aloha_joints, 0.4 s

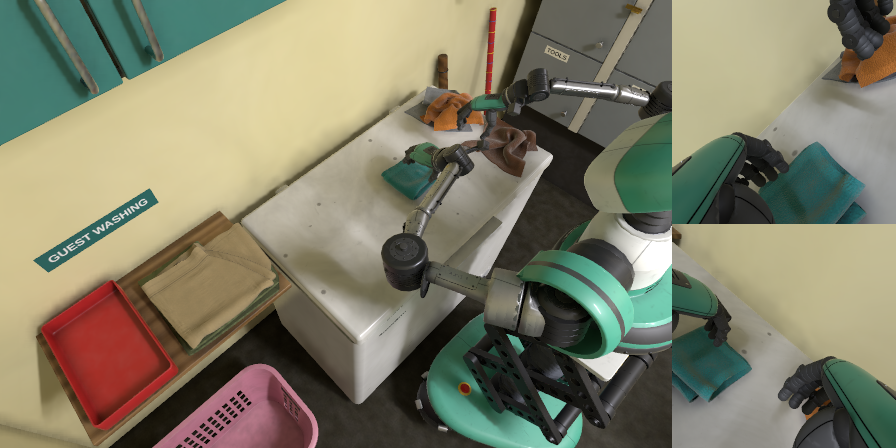R joints 75 69 -65 116 68 -59 37, 520 -203 1000, 4 14 -99, 97 25 8, 55, tips 15 12 124, 21 82 125, 4 82 125, -13 82 121, -28 84 109. L joints 84 25 -87 100 35 -69 71, 552 -40 934, 16 -5 -99, -96 22 -17, 65, tips 15 -7 124, 21 -87 126, 4 -87 125, -13 -87 122, -28 -89 109. Torso joints 259. Base. Camera 60 692 1906, 44 -35 -83, -66 -75 -4
[1.457, 0.437, -1.527, 1.752, 0.610, -1.200, 1.240, 0.67, 0.015, -0.007, 0.124, 0.021, -0.087, 0.126, 0.004, -0.087, 0.125, -0.013, -0.087, 0.122, -0.028, -0.089, 0.109, 1.310, 1.200, -1.141, 2.033, 1.188, -1.033, 0.648, 0.57, 0.015, 0.012, 0.124, 0.021, 0.082, 0.125, 0.004, 0.082, 0.125, -0.013, 0.082, 0.121, -0.028, 0.084, 0.109, 0.259, 0.000, 0.000, 0.000]

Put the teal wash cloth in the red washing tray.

[1.426, 0.423, -1.526, 1.772, 0.525, -1.329, 1.423, 0.70, 0.015, -0.005, 0.124, 0.021, -0.088, 0.126, 0.004, -0.088, 0.125, -0.013, -0.089, 0.122, -0.027, -0.090, 0.109, 1.310, 1.200, -1.141, 2.033, 1.188, -1.033, 0.648, 0.57, 0.015, 0.012, 0.124, 0.021, 0.082, 0.125, 0.004, 0.082, 0.125, -0.013, 0.083, 0.121, -0.028, 0.083, 0.109, 0.259, 0.000, 0.000, 0.000]
